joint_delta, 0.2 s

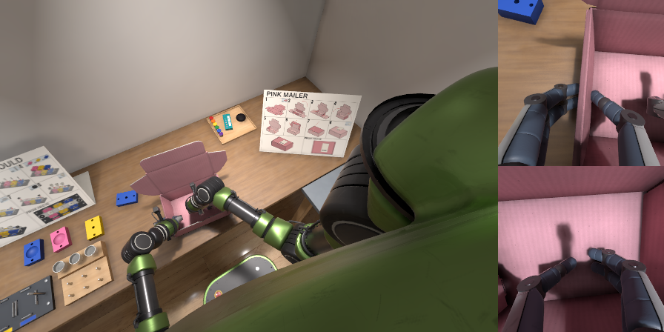R joints -24 -4 92 29 -63 109, 450 -22 20, 18 -8 -98, -11 -99 6, 19, tips 0 -15 144, 12 19 146, -12 22 145. L joints -6 -16 102 44 -63 64, 462 120 42, 54 -2 -84, -11 -99 -5, 13, tips 0 21 148, 12 -9 144, -12 -8 145. Torso joints 726. Base. Camera 86 -34 915, 42 -26 -87, -52 -85 0

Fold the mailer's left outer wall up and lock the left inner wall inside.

R501499487506511490504t500495502i500500500m500498501 L499501497503500502488t500488498i500515493m500521489 T499 B500500500
